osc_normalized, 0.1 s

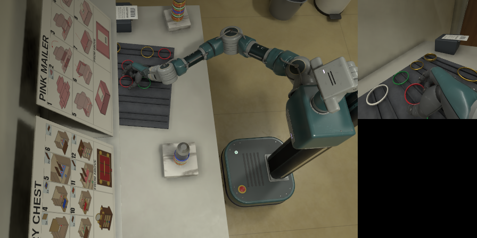R 730 -316 23, 64 25 -73, 36 -93 0, 37, tips 15 10 125, 15 80 126, 6 44 70, -10 40 62, -21 39 56. Base. Camera 687 458 1514, -11 -36 -93, -99 10 8

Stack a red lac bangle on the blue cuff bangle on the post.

[-0.007, 0.007, 0.052, 0.000, 0.000, 0.000, 0.54, 0.000, 0.000, 0.000, 0.000, 0.000, 0.000, 0.000, 0.000, 0.000, 0.000, 0.000, 0.000, 0.000, 0.000, 0.000, 0.000, 0.000, 0.000]
